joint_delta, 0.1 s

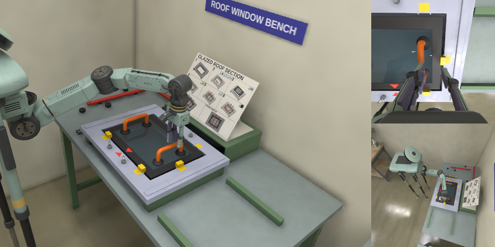R joints 13 112 88 64 -109 -101 -73, 637 -449 198, 1 0 -100, -12 -99 0, 37. Torso joints 604. Base. Camera -147 -1172 953, 64 55 -53, 69 -72 8

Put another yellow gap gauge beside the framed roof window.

R407510468592481499492500 B500500500
